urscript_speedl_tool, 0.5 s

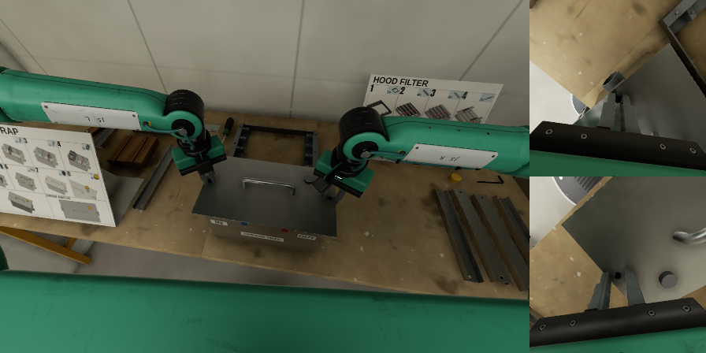R 170 458 277, 1 100 0, -81 1 59, 22. L -151 459 331, 0 100 0, 89 0 46, 9. Base. Head 3 53. Camera 636, 0 80 59, 100 0 0

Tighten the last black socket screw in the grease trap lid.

speedl(in_tool([0.000, 0.000, 0.000, 0.00, 0.00, 0.00]), a=5) # right
rq_move(204) # right
speedl(in_tool([0.000, 0.000, -0.002, 0.00, 0.00, 0.01]), a=5) # left
rq_move(205) # left
set_base([0.000, 0.000, 0.000])
set_head([0.00, 0.00])
